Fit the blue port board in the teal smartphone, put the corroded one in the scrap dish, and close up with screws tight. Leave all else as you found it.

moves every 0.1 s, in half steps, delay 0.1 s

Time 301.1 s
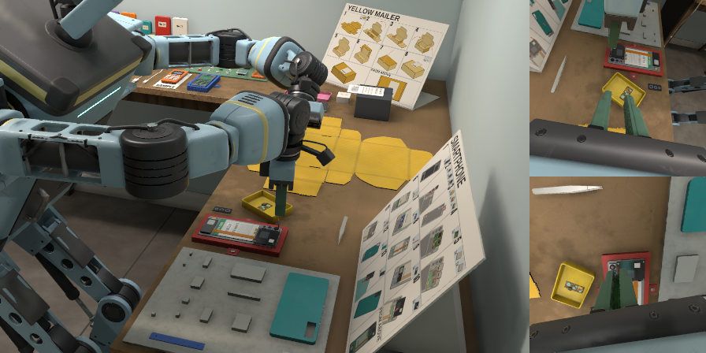C529 R516655487500600500491500400008e465597430 L520643527478570433405500531020e481609623

R499504498500590500500
R497502499500608500500
R497502499500612500500
R498502501500614500500e501492502
R498502501500612500500
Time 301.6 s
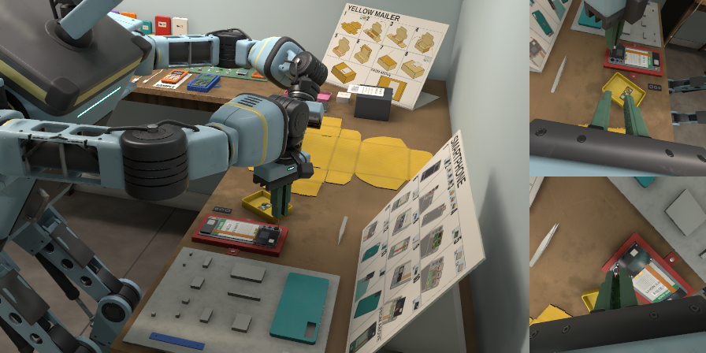C529 R516656486500600500418500443008e465597429 L520643527478570433405500531020e481609623

R498502501502612499500
R500502500502614499500
R500502500500614500500
R500502500500612500500
R498502501500612500500e498488501
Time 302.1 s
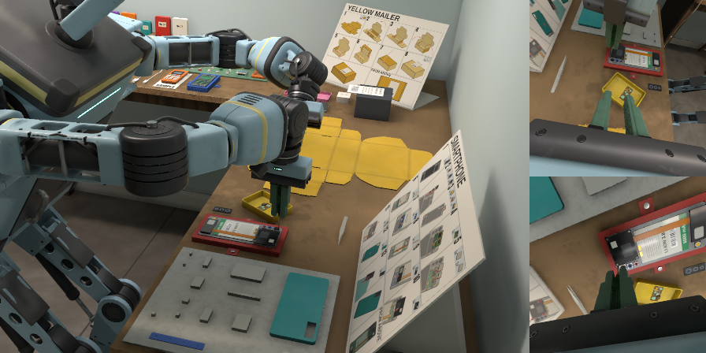C529 R516656487500600500411500545008e465596429 L520643527478570433405500531020e481609623

R498502501502612499500
R498502501500612500500
R500502500501614502500
R500502500501614502500
R500502500500612500500
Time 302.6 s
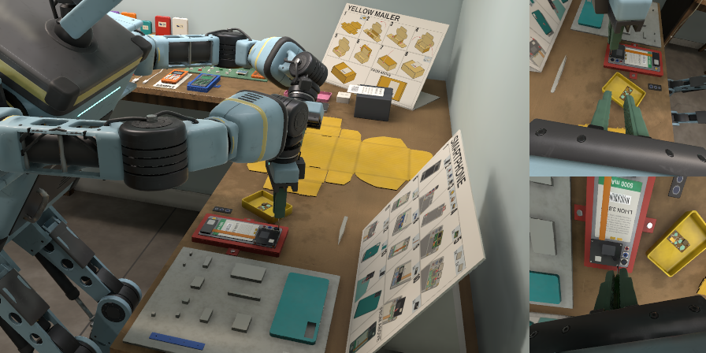C529 R516656487500600500496500600008e465594430 L520643527478570433405500531020e481609623

R500502500500612500500
R500502500500616500500e499488503
R502502499500618500500
R502502499500618500500
R502498499500604500500
